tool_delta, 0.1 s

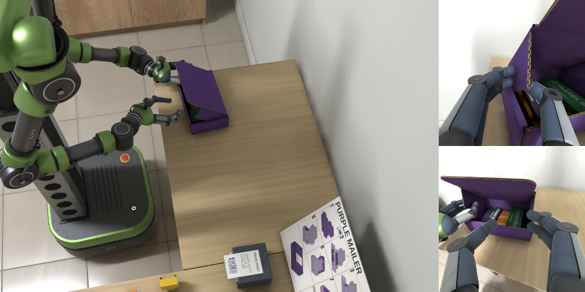R -134 1509 972, 84 30 46, 50 -7 -87, 50, tips 0 -34 145, 12 33 147, -12 33 146. L -68 1567 1173, 100 -2 1, 1 0 -100, 0, tips 0 12 144, 12 -3 145, -12 -4 145. Base. Camera 2434, 2 88 48, 100 -2 0

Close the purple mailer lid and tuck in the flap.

R542478491513490471501t500500500i500500500m500500500 L500500500500500500500t500484492i500510495m500511495 B500500500
